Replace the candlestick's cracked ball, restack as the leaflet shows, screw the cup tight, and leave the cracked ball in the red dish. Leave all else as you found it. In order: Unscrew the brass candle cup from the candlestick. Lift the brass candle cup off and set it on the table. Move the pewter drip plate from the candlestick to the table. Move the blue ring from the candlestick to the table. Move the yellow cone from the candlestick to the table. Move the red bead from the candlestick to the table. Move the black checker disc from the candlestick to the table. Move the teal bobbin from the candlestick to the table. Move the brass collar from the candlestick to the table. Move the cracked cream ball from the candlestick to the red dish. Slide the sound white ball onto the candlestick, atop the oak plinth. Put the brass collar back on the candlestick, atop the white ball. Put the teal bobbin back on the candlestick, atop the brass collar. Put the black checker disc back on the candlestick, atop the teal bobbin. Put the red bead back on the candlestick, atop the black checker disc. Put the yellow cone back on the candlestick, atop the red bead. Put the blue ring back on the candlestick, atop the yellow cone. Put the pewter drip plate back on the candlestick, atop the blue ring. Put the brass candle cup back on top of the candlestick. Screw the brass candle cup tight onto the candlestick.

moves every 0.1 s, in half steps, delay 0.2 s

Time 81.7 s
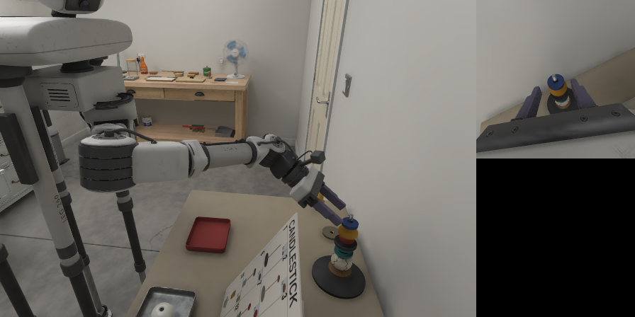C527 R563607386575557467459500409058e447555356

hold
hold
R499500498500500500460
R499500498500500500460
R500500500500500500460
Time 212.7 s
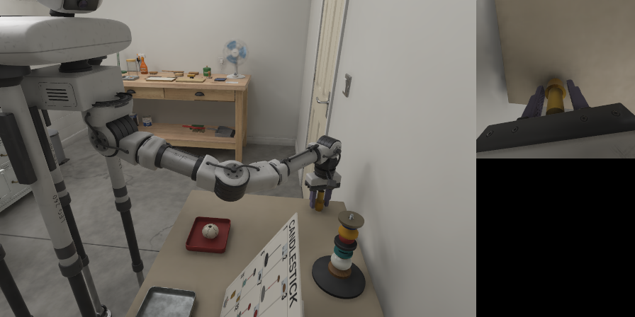C527 R574651459500600501402501478037e496598414

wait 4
R500478500
R501452497
R500424479
R496414459500498500500
R493416436500496500500
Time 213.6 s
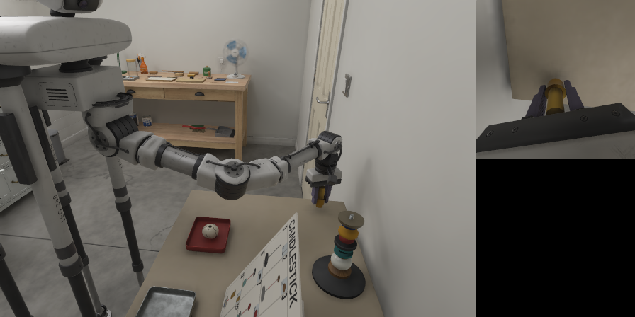C527 R574645459500600501402501478034e496596413

R493424422500494500500
R494430412499494503500e483462446
R494430412501492502500e484448445
R494430412500494500500e483444446
R493430413500494500500e479440448
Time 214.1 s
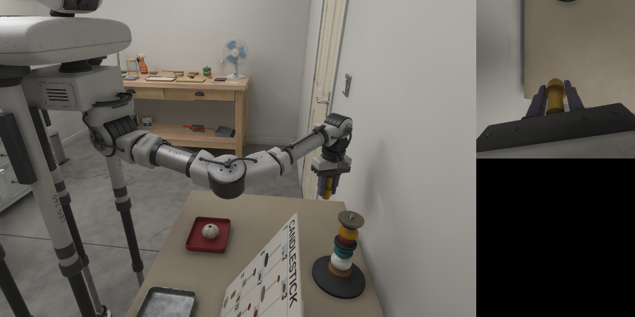C527 R572625441500600501403500474034e494588402

R492432412498494501500e480436454
R493432409498494501500
R493436409500494500500
R493438409500494500500e475444466
R492440407500492500500e474442468
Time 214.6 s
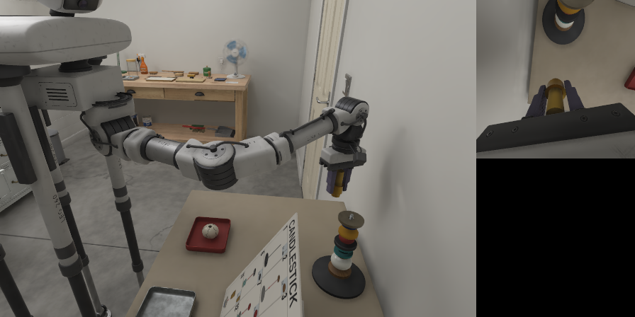C527 R570608418500600500405500469034e489574390

R492440404500494500500e476440476
R491446405500494500500e478450480
R494448408500494500500e480456488
R493458422500494500500e487470493
R494470442
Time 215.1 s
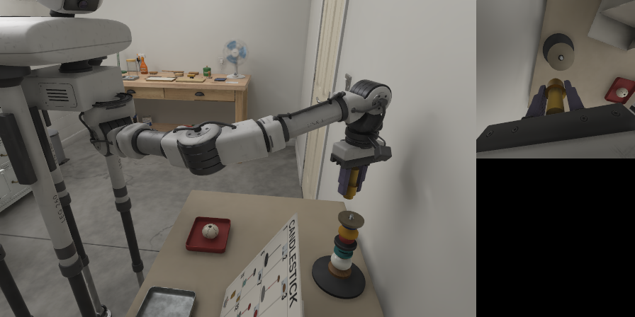C527 R569594395500600500407500463034e483561383

R498484467498498501500
hold
hold
R498500501
hold
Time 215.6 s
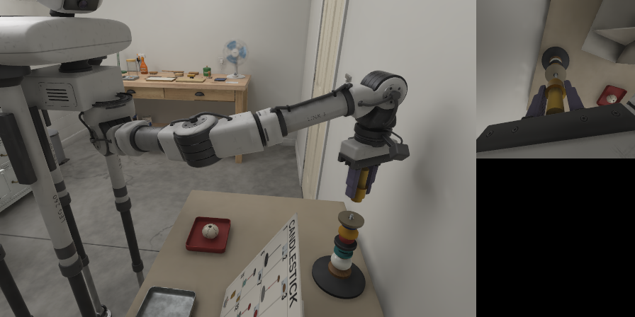C527 R568589384500600500408500461034e482556382

hold
R500516500
R498532501
R497544499
R500542500
